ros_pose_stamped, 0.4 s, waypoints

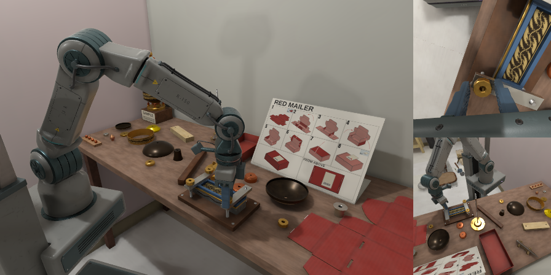R 124 -514 82, 0 1 -100, 100 4 0, 37. Base. Camera -451 -653 528, 87 29 -40, 31 -95 -3
pose: {position: {x: 0.1241, y: -0.5144, z: 0.0818}, orientation: {x: -0.692, y: -0.722, z: -0.003, w: 0.004}}
gripper: {position: 0.0375}
base: {forward: 0.0000, left: 0.0000, turn_left: 0.000}

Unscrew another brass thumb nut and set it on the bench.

pose: {position: {x: 0.1248, y: -0.5141, z: 0.0818}, orientation: {x: -0.928, y: -0.371, z: 0.002, w: 0.003}}
